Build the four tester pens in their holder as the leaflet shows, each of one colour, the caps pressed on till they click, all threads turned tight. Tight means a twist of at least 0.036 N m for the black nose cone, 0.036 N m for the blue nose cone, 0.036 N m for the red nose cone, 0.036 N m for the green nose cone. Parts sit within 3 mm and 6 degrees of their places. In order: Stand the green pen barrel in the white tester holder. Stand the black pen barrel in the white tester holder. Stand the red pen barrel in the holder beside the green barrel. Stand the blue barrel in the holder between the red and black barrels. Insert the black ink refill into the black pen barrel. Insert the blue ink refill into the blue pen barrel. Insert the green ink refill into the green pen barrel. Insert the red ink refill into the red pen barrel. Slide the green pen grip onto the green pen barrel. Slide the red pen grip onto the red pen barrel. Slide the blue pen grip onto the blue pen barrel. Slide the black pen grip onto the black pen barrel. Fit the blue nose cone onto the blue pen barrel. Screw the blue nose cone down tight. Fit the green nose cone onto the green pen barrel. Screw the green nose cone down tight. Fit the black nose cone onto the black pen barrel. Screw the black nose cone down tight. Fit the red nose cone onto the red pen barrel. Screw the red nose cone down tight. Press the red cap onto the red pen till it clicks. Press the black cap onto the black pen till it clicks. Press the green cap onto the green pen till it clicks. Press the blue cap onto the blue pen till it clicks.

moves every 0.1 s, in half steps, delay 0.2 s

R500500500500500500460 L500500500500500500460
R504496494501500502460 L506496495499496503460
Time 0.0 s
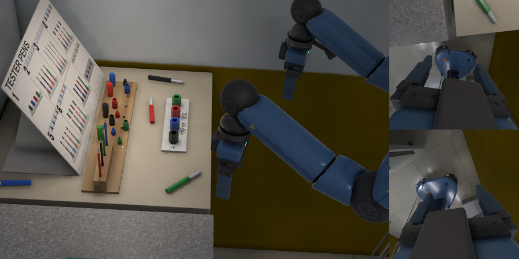C541 R574739577500600500532500595094e639703535 L528739488500600500532500595094e591699443

R509490482503500505460 L514490488499488507460
R517482467503500510500 L525484479500478513500
R526474454504500513460 L537476471500468518460
R532470442506500517460 L544472463500462522460
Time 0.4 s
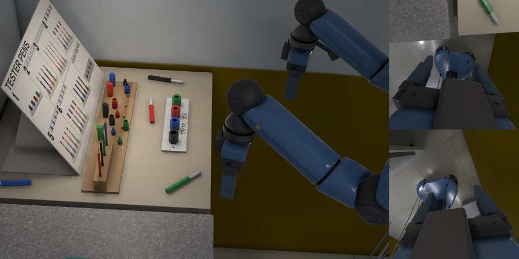C541 R576737573496600501532500595071e643704532 L531737486494600499523502597075e596701440

R534468438505500520473 L548470458499458525466
R532470442505500520500 L550468457497456526500
R526474449505500515500 L548468458499456525500
R520480463504500512500 L543470461498458523500
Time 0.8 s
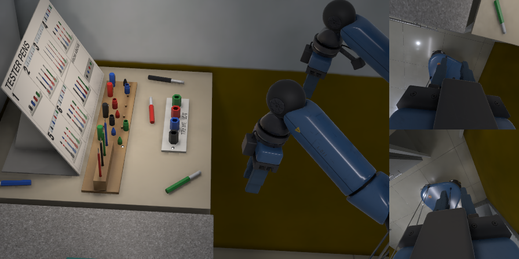C541 R583730560482598506532500595030e659703523 L542730477476597494491504599027e610704431

R513488476502500508500 L537476466499464521500
R505494488 L528482475499474516500
L519488484498484510500
R500500500 L509494491499490503500
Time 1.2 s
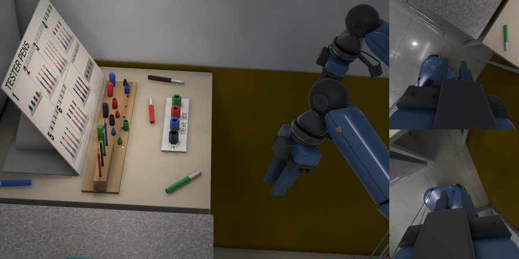C541 R587726554476597509532500595030e668702520 L551724469464592486464500593027e618704422

L503498496500496500500
hold
hold
hold
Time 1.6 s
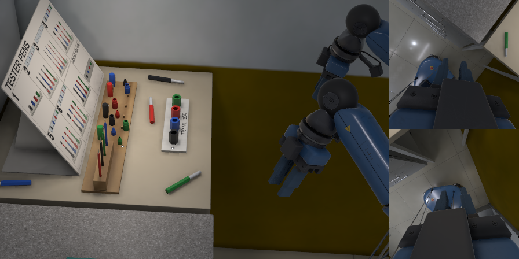C541 R586727554476597508532500595030e668702520 L552723468463591484460500591027e619704421

B503497502
B508492505
B514487509
B519483512
B524479515
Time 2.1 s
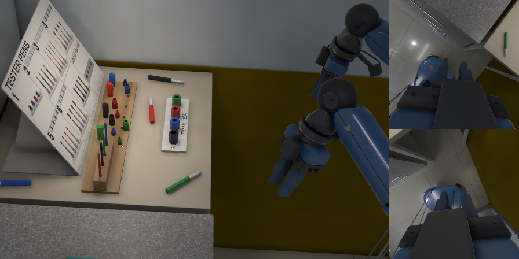C541 R585726555475597508531500595030e665702524 L551723469463591484459499591027e617704425

B529475518
B533471520
B535469522
B537467524
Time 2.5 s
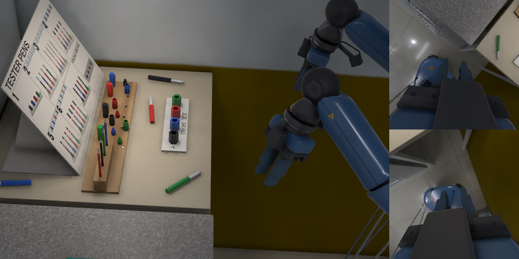C541 R572726566475597507526500596030e654702539 L543723478464591482454500589027e611704437

B539465525
B541464525
B541464525
B541465525
